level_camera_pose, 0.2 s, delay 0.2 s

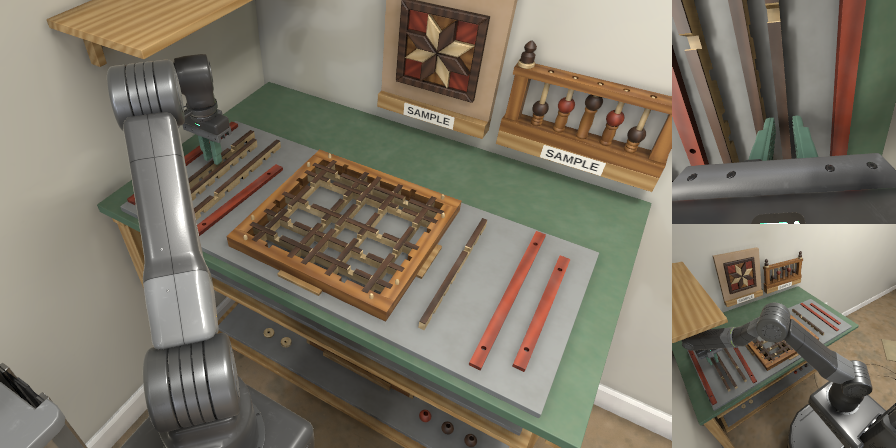R -313 791 1070, 0 100 0, -85 0 52, 21. Base. Camera 1661, -1 69 72, 100 1 0
R422698517500600500415500552021 B500500500

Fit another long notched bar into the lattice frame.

R422702517500600500415500552021
